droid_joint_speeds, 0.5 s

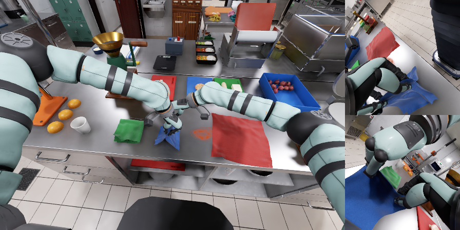R joints 71 34 -71 79 130 -47 -43, 489 54 958, -1 31 -95, -2 95 31, 0, tips 13 29 105, 19 41 105, 4 41 105. L joints 101 45 -105 107 114 -49 -1, 403 53 958, -1 31 -95, -1 95 31, 0, tips 13 -27 105, 18 -39 105, 4 -41 106. Torso joints 299. Base. Head 6 46. Camera 111 8 1424, 64 7 -77, 10 -100 -1

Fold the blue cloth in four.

[-0.12, -0.04, 0.22, -0.02, 0.24, 0.03, -0.28, 1.00, 0.000, 0.000, 0.000, 0.000, 0.000, 0.000, 0.000, 0.000, 0.000, 0.29, -0.10, -0.11, -0.07, 0.32, -0.37, 0.11, 1.00, 0.000, 0.000, 0.000, 0.000, 0.000, 0.000, 0.000, 0.000, 0.000, 0.000, 0.000, 0.000, 0.000, 0.00, 0.00]
